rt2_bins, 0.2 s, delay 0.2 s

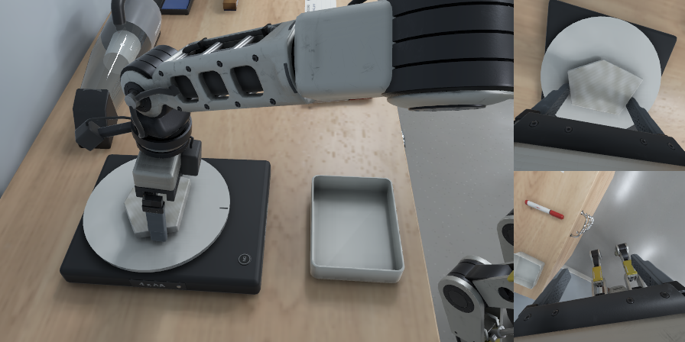R 339 38 251, 0 0 -100, 0 -100 0, 110. L 460 603 61, 10 10 -99, 71 -70 0, 103. Camera 72 742 554, 52 -41 -75, -64 -77 -3

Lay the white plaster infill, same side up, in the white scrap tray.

0 128 128 128 128 128 128 0 125 124 140 128 128 128 49
